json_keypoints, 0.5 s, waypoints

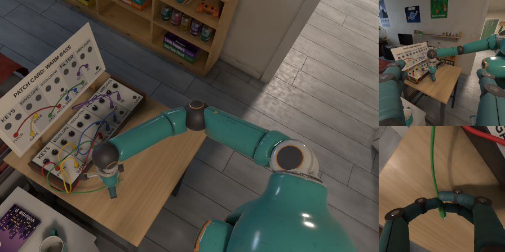R 498 -120 27, 0 0 -100, 62 -79 0, 0, tips 0 -11 129, 12 3 130, -12 10 130. L 326 207 350, 28 -96 -7, -96 -28 -2, 126, tips 0 75 145, 12 -74 147, -12 -74 147. Base. Camera 286 175 1071, 3 -51 -86, -93 -33 15
{"right": {"points": [497.4, -119.5, 147.5, 491.5, -111.8, 27.5, 504.2, -127.9, 27.5], "thumb": [0.0, -11.2, 128.5], "index": [11.5, 2.9, 130.1], "middle": [-11.5, 9.9, 130.4]}, "left": {"points": [292.4, 322.0, 358.0, 256.3, 186.6, 348.2, 396.4, 227.8, 351.2], "thumb": [0.0, 75.2, 145.4], "index": [11.5, -74.1, 146.5], "middle": [-11.5, -74.1, 146.5]}, "base": [0.0, 0.0, 0.000]}

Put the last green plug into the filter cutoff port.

{"right": {"points": [492.6, -100.9, 245.5, 489.9, -91.6, 125.4, 502.9, -107.2, 125.6], "thumb": [0.0, 1.7, 120.8], "index": [11.5, -7.4, 123.4], "middle": [-11.5, -1.3, 124.4]}, "left": {"points": [292.4, 322.0, 358.2, 256.3, 186.6, 348.4, 396.4, 227.9, 351.3]}, "base": [-0.1, -0.1, 0.000]}
